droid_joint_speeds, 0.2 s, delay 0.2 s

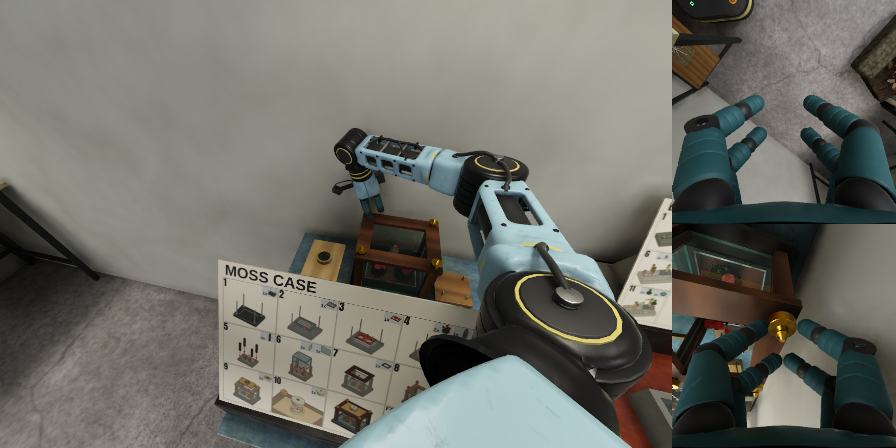R joints 78 62 -84 74 70 -97 47, 489 -497 210, -17 -32 -93, 82 -57 4, 26, tips 18 -22 131, 19 20 131, -19 7 127, -19 -10 127. L joints 123 76 -121 103 -83 89 109, 444 393 297, 0 0 -100, 10 100 0, 36, tips 19 26 131, 19 -26 131, -19 -26 131, -19 26 131. Torso joints 794. Base. Head -39 44. Camera 119 -51 698, 56 -45 -70, -62 -78 0

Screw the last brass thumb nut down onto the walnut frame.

[0.17, 0.43, -0.28, 0.53, -0.08, 0.73, -1.70, 0.75, 0.000, 0.007, 0.003, 0.000, 0.000, 0.000, 0.000, 0.044, 0.008, 0.000, -0.034, 0.008, 0.00, 0.00, 0.00, -0.01, 0.01, 0.01, -0.01, 0.68, 0.000, 0.000, 0.000, 0.000, 0.000, 0.000, 0.000, 0.000, 0.000, 0.000, 0.000, 0.000, -0.004, 0.000, 0.000, 0.00, 0.00, 0.00]
